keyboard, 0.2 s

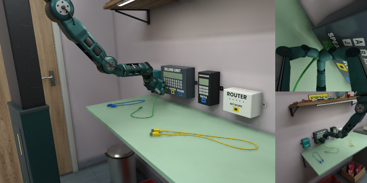R 152 334 1418, 68 65 33, 68 -39 -62, 5, tips 0 -14 137, 4 2 131, -12 7 137. Base. Camera 420, -1 22 98, 100 6 0

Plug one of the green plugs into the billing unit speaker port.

> a2 r5 i1 l1 x5 thumb 0 1 0 index -1 -1 0 middle 1 0 0
